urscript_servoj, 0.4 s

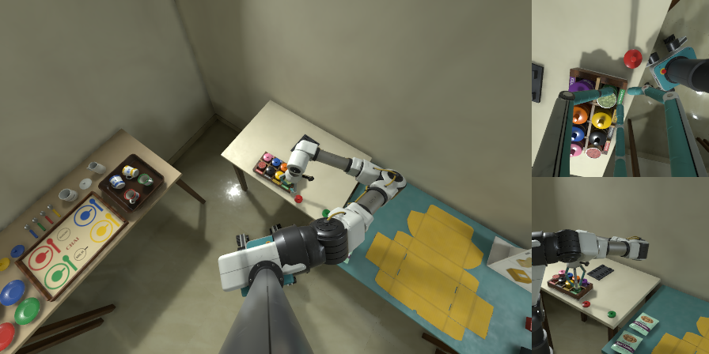R joints 42 65 -57 125 -113 91 117, 342 -238 102, 0 -1 -100, -45 89 -1, 32, tips 0 -22 199, 20 12 199, -20 11 199. Torso joints 442. Base. Camera 34 -23 1141, 35 -9 -93, -25 -97 0
servoj([0.7296, 1.1395, -0.9917, 2.1799, -1.9678, 1.5840, 2.0408])
rq_move(208)
set_thumb([0.000, -0.022, 0.199])
set_index([0.020, 0.012, 0.199])
set_middle([-0.020, 0.011, 0.199])
set_torso([0.442])
set_base([0.000, 0.000, 0.0000])

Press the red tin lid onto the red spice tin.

servoj([0.5536, 1.3252, -1.0439, 2.2566, -2.0585, 1.3536, 1.9724])
rq_move(207)
set_base([0.000, 0.000, -0.0001])
